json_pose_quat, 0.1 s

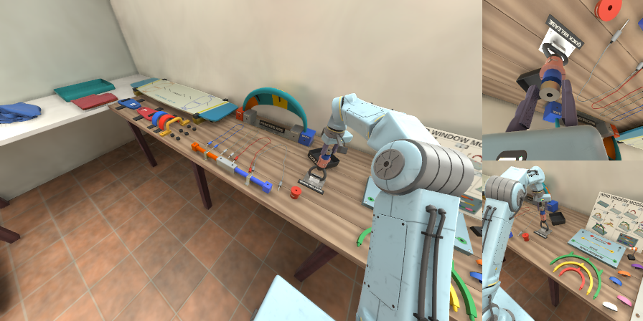R 630 265 1017, 0 0 -100, -74 68 0, 38. Base. Camera 6 234 1460, 58 44 -69, 60 -80 0
{"arm": {"position": [0.630, 0.265, 1.017], "rotation": [0.002, 0.402, -0.916, -0.002], "gripper": 0.038}, "base": [0.000, 0.000, 0.000]}

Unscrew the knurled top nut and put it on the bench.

{"arm": {"position": [0.638, 0.270, 1.016], "rotation": [0.005, 0.173, -0.985, 0.000]}}
